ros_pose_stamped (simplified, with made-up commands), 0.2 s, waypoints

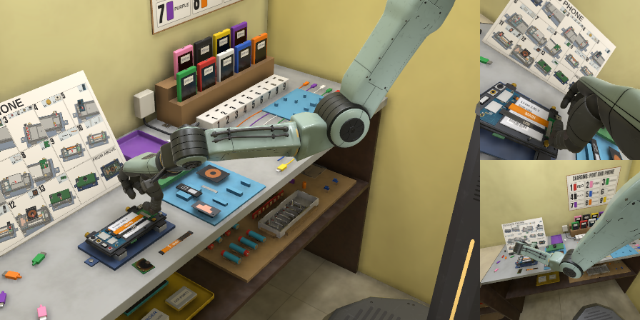R 557 437 47, 15 -2 -99, 98 -15 15, 17, tips 22 31 129, 23 82 131, 8 52 89, -14 49 79. Camera -282 1248 874, 48 -70 -52, -82 -57 1
pose: {position: {x: 0.5566, y: 0.4371, z: 0.0471}, orientation: {x: 0.755, y: 0.651, z: 0.052, w: 0.057}}
gripper: {position: 0.0171}
thumb: {thumb_x: 0.0220, thumb_y: 0.0308, thumb_z: 0.1287}
index: {index_x: 0.0228, index_y: 0.0818, index_z: 0.1308}
middle: {middle_x: 0.0079, middle_y: 0.0521, middle_z: 0.0890}
ring: {ring_x: -0.0136, ring_y: 0.0485, ring_z: 0.0795}

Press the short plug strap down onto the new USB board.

pose: {position: {x: 0.5579, y: 0.4440, z: 0.0406}, orientation: {x: 0.755, y: 0.651, z: 0.051, w: 0.061}}
thumb: {thumb_x: 0.0220, thumb_y: 0.0302, thumb_z: 0.1287}
index: {index_x: 0.0224, index_y: 0.0816, index_z: 0.1306}
middle: {middle_x: 0.0079, middle_y: 0.0519, middle_z: 0.0888}
ring: {ring_x: -0.0136, ring_y: 0.0486, ring_z: 0.0790}
